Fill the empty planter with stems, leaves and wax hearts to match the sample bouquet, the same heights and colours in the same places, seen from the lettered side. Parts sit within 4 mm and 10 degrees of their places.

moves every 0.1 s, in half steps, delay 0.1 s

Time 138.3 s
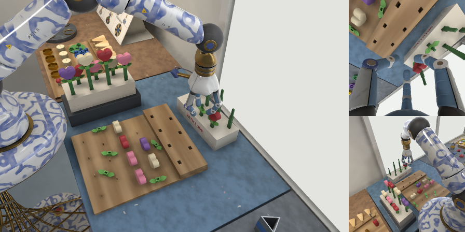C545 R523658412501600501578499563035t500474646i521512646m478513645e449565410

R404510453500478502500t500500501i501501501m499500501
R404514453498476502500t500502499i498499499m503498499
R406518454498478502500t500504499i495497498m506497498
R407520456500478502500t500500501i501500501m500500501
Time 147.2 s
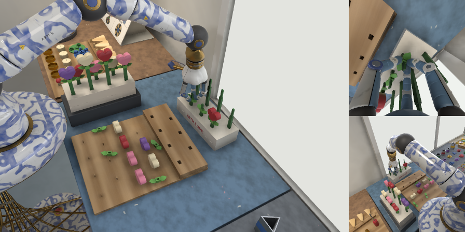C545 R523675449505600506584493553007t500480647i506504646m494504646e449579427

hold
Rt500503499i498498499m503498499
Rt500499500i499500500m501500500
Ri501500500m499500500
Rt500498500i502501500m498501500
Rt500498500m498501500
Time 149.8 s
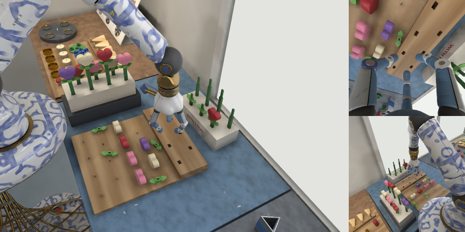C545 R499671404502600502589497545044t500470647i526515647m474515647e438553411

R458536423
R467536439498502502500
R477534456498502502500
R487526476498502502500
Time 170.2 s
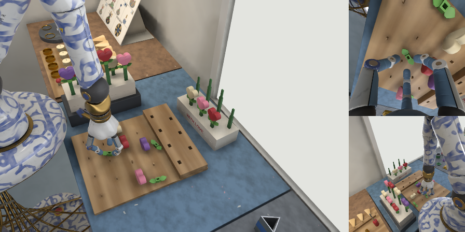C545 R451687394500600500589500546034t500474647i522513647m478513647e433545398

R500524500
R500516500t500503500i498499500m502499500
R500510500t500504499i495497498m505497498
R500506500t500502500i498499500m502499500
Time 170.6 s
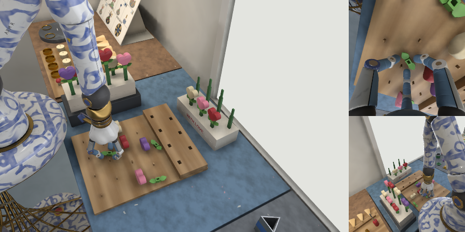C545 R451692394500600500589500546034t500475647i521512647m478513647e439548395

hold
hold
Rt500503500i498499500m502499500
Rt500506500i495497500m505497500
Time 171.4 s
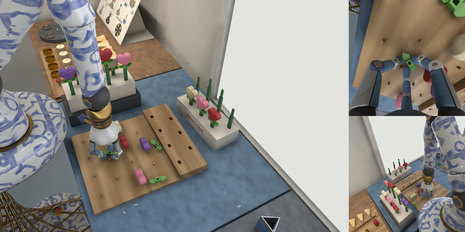C545 R451692394500600500589500546020t500483647i516510648m484508647e439549394

Rt500507499m506497499
Rt500506499m506497499
Rt500505500m505498500
Rt500505500m505498500
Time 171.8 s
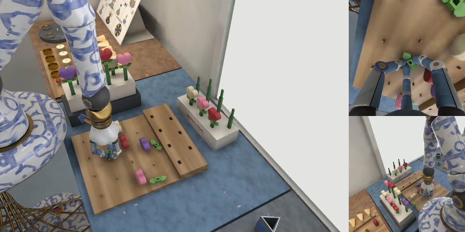C545 R451692394500600500589500546012t500490647i518511647m490505647e439549394

Rt500505500m505498500
Rt500501499m503499499
Rt500504497i493496497m506498496
Ri492495497m506497496
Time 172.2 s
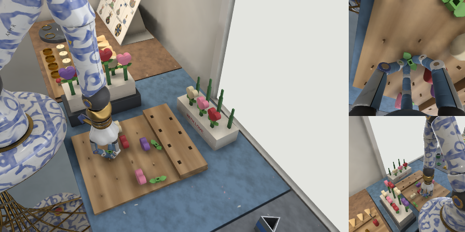C545 R451692394500600500589500546009t500492647i519511647m492504648e439549394

Rt500505498m506497497
Rm506497497
hold
hold
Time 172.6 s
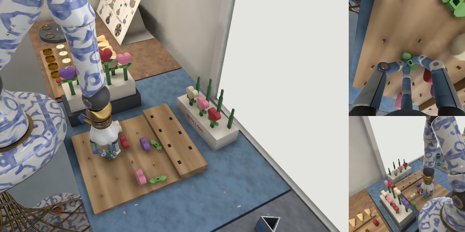C545 R451692394500600500589500546007t500493647i518510647m493503647e439549394

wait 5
R500482500
R500458500
R506434512500502500500
R515418526500506500500
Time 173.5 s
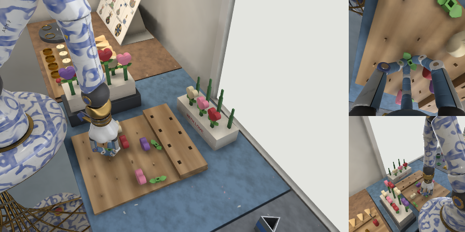C545 R451688394500600500589500546007t500493647i518511647m493503647e435546397

R525418545500514502500
R534424559498520502500
R544432569498524500500
R547442574500524500500
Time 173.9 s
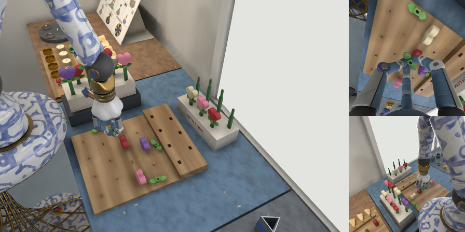C545 R456671403500600500593500537007t500493647i518511647m493503647e416537408

R548450579500526500500e477506540
R549454583500526500500e485512546
R548460585500526500500e494518544
R551464583500526500500
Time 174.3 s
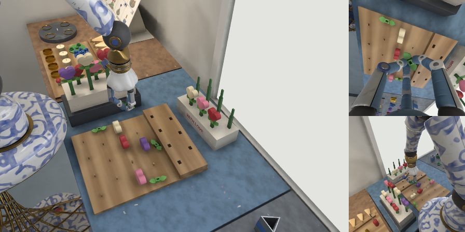C545 R466659421500600500598500518007t500493647i518511647m493503647e409538416

R552466586500528498500
R550470587500528498500
R550474587502526500500
R554476588502526500500
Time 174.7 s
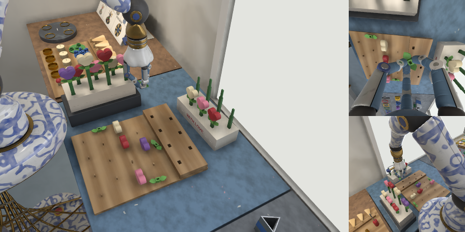C545 R477651439500600499600500497007t500493647i518511647m493503647e411544426

R554480586500528498500
R552484588500528498500
R551490590502526498500
R554496588502526498500
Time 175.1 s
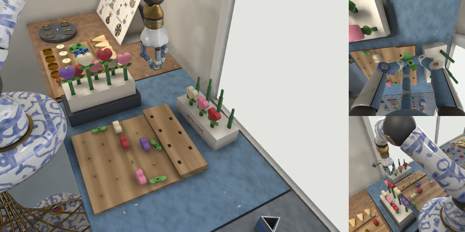C545 R489646459500600499597500476007t500493647i518511647m493503647e417555437

R552506586502528498500
R548516577502524498500
R536526557502516498500
R521532534502508498500
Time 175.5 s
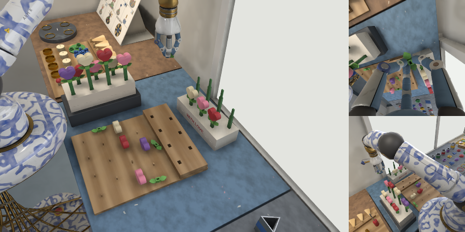C545 R500647478499600499591500458007t500493647i518511647m493503647e428571444

R509522512
hold
hold
hold
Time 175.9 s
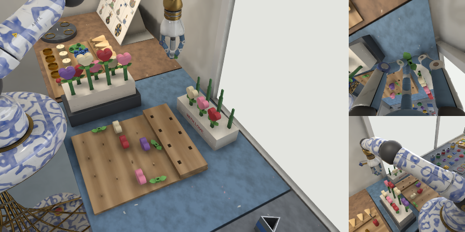C545 R503652482500600500589500455007t500493647i518511647m493503647e432578445

hold
hold
R500500500 B501496500
B504485500
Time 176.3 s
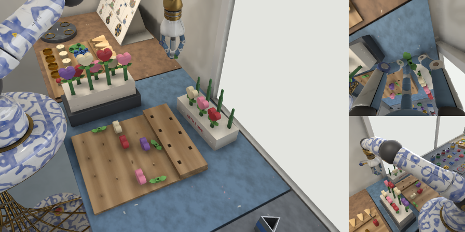C545 R503652482500600500589500455007t500493647i518511647m493503647e431577445

B508470500
B511457500
B512450500
B512451501
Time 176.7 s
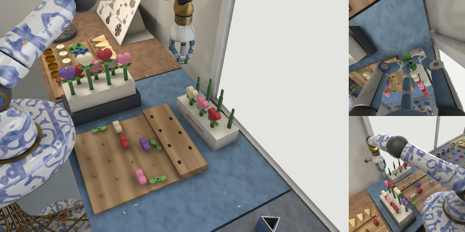C545 R514652472500600500589500455007t500493647i518511647m493503647e440577436

B511457501
B508468500
B504483500
hold
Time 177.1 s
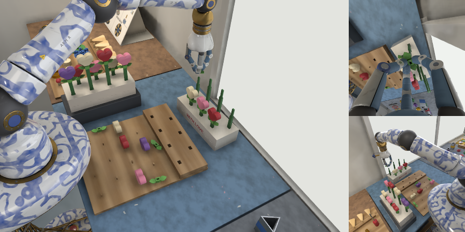C545 R527652460500600500589500455007t500493647i518511647m493503647e454577423

hold
hold
hold
hold
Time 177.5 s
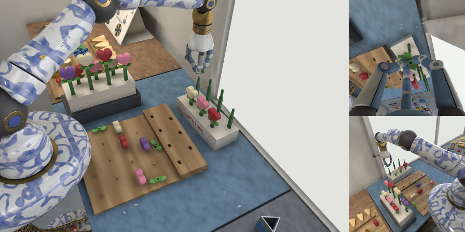C545 R526652460500600500589500455007t500493647i518511647m493503647e455577422

hold
R500510500
R500520500
R500514500
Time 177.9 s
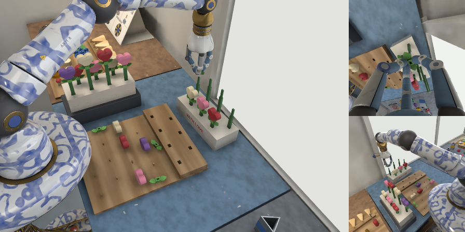C545 R526654460500600500589500455007t500493647i518511647m493503647e455578422

R500504500
hold
hold
R502506502496502501500
R502512502493502503500
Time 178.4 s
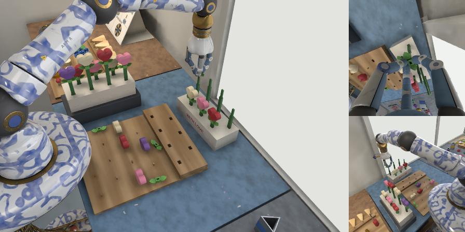C545 R526655460500600500589500455007t500493647i518511647m493503647e455578423

R500518500494500501500
R500516498
R500518500500500500500
R500522500
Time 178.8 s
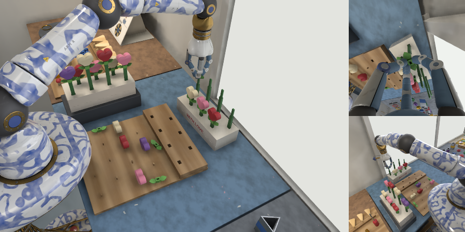C545 R526658460499600496589499455007t500493647i518511647m493503647e457582424

R500526500
R500526502
R500524500
R500520500
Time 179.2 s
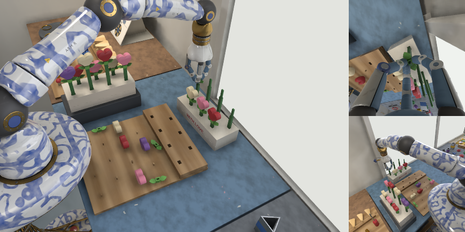C545 R526664460499600496589499454007t500493647i518511647m493503646e457585424

R498510500
hold
R500500500
hold
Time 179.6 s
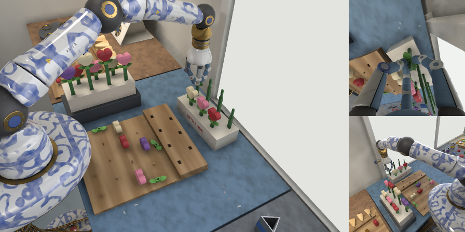C545 R526666460499600496589499454007t500493647i518511647m493503646e457585425

hold
Rt500503499i494496498m504498498
Rt500501499i498499499m501499499
Rt500499500i501500500m499500500
Rt500499500i501501500m499501500
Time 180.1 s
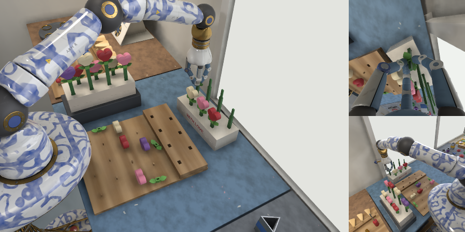C545 R526666460499600496589499454008t500493647i518511647m493503647e457586425

Rt500498500i502501500m498501500
Rt500497500i502501500m498502500
Rt500493500i505503500m494504500
Rt500486500i508505499m489507500
Rt500486500i508505499m488508500
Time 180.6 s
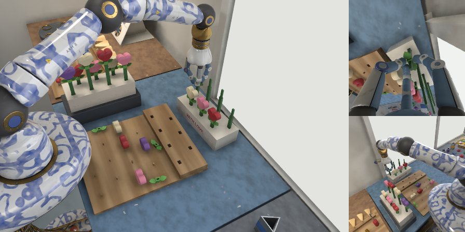C545 R526667460499600496589499454015t500489647i521512648m490505647e457586425

Ri504502499
Ri501500500
Ri498498500
R500496500i496498500
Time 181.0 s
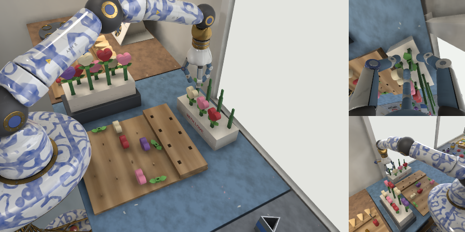C545 R526667460499600496589499454038t500475647i528516647m478512647e457586425

R500478500i496498500
R499460496i496498500
R495450485500494500500
R488452471500488502500
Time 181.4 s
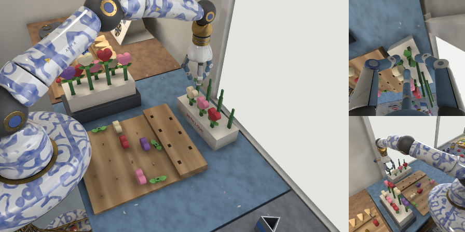C545 R526662460499600496589499454036t500475647i524514647m478513647e457583424

R478464442500476502500
R468478415500462502500
R463492403500458502500e458420470
R462504399500456502500e465430465
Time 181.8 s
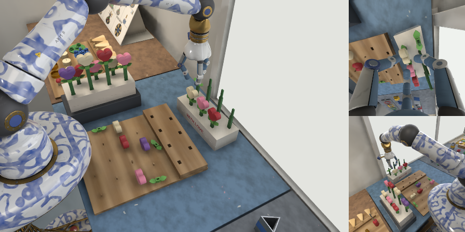C545 R522654448499600497596500472035t500475647i522513647m478513647e450568420

R462514399500456502500
R462518397500458502500
R460520397500458502500
R462524399500458502500
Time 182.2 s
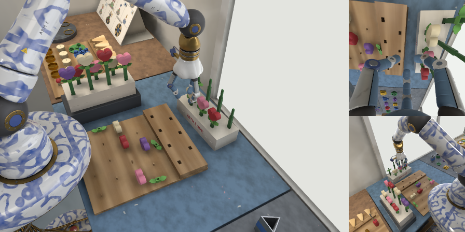C545 R513657425500600498600500504035t500475647i522513647m478513647e445554410

R463526401500460502500
R463530401500460502500
R465532402500460502500
R465534404500460502500
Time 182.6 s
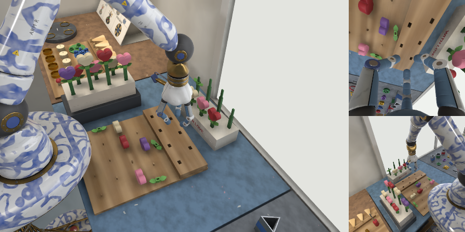C545 R505663403500600498594500535035t500475647i522513647m478513647e445546398

R465540404502460500500
R466546406502462500500
R469552413500464502500
R471556422500468502500
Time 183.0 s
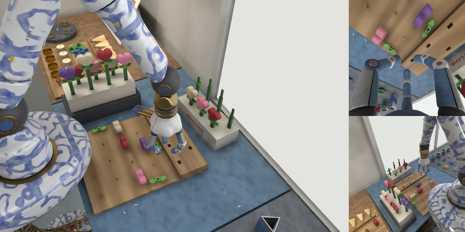C545 R497672382500600500579500561035t500475647i522513647m478513647e450543386

R478554444500478500500
R487546468500490500500
R493528486
Re505506503
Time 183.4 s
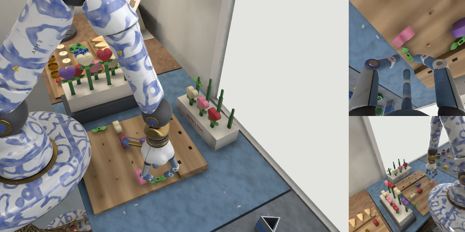C545 R492683369500600500567500574035t500475647i522513647m478513647e459547377

hold
hold
hold
hold
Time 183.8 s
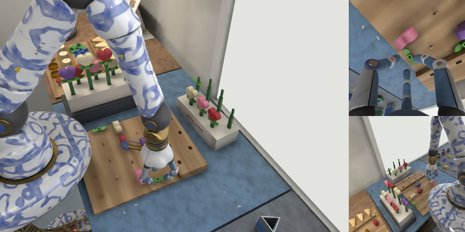C545 R492685369500600500567500574035t500475647i522513647m478513647e460548377

R503508503500498500500
R505516503
R504524501
R500530500
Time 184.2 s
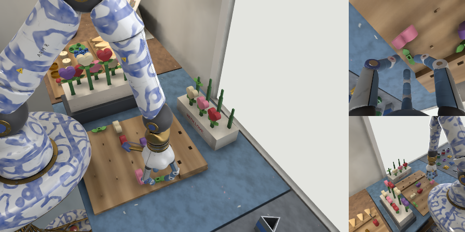C545 R493687369500600500567500575035t500475647i522513647m478513647e461549377

R500526500
R500518500t500502500i498498500m502499500
R500510500t500504499i496498499m504498499
R500504500t500502500i498499500m502499500
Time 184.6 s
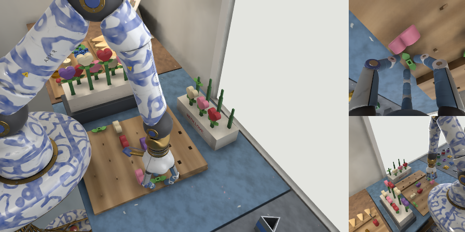C545 R493692369499600500567501575033t500476647i521512647m478513647e466553376

R500502500t500503499i497498499m503498499
Rt500499500i500500501m500500501
hold
Rt500502500i499499500m501499500
Rt500504500i495497500m505497500
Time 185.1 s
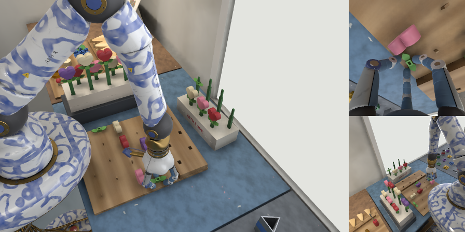C545 R493693369500600500567500575029t500477646i519511647m480511647e466553376

hold
Rt500504500i496498500m504498500
Rt500504501i500500499m505497500
Rt500505500i500500499m505497499
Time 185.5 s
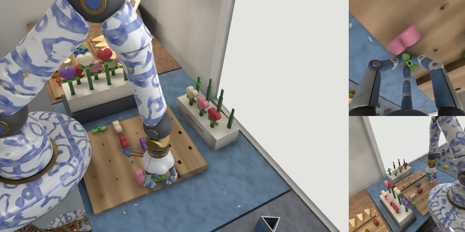C545 R493693369500600500567500575021t500482647i517510647m484509647e466553376

Rt500505500m506497500
Rt500506500m506497500
Rt500506500m505498500
Rt500506499m506497499
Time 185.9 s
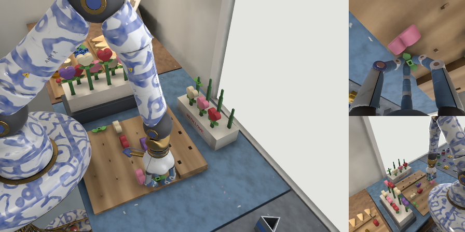C545 R493692369500600500567500575015t500487647i518511647m489506648e466553376

Rt500507499m507497499
Rt500506499
Rt500503498i496497498m503499498
R500500500t500504497i493495497m506497496
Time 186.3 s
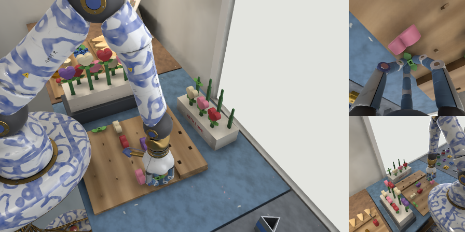C545 R493692369500600500567500575009t500492647i519511647m493503648e466553376

hold
Rt500505498i492495497m506497497
hold
hold
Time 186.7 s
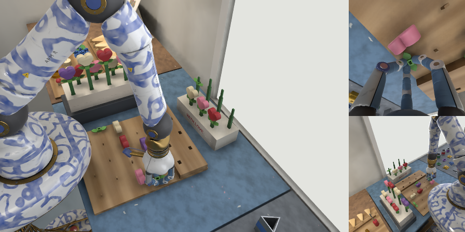C545 R493693369500600500567500575007t500492646i518510647m494503647e466553376

R502480500
R507458506500502498500
R522440519500514500500
R541432534500530500500
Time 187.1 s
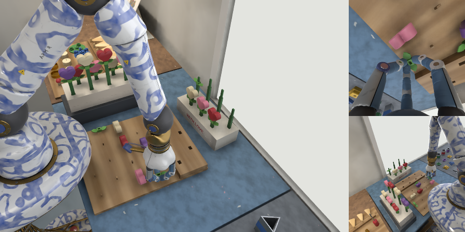C545 R494686370500600500568500573007t500493647i518510647m494503647e463550377

R557432548500540500500
R564438554500544500500
R569446557500548500500
R574450560500550500500
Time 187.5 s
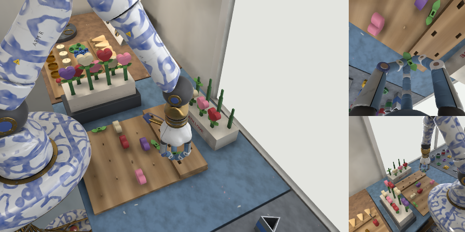C545 R507672381500600500587500549007t500493647i518510647m494503647e455547387

R574454560500550500500e505528550
R574456562500550500500
R576460564500550500500
R578464563500552498500
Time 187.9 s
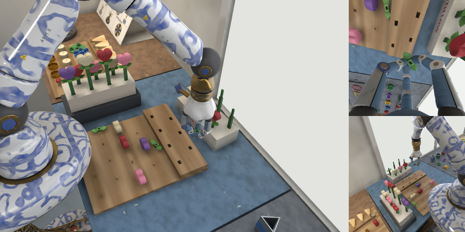C545 R523661395499600500599501512007t500493647i518510647m494503647e455553397

R578468563500552498500
R580470563500552498500
R580476563500550498500
R573484558500548498500
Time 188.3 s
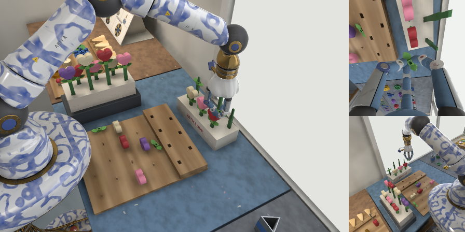C545 R541654409499600499596500473007t500493647i518510647m494503647e463564404

R554500543502534498500
R536512529502520498500
R520508513
hold
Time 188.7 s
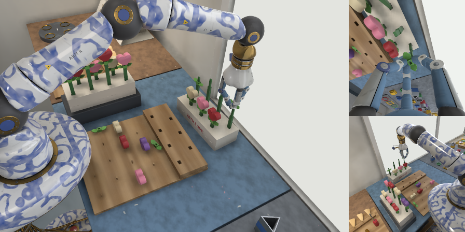C545 R551654417499600499588500453007t500493647i518510647m494503647e472578405

R500500500
hold
R502502500
R502510498502500502500
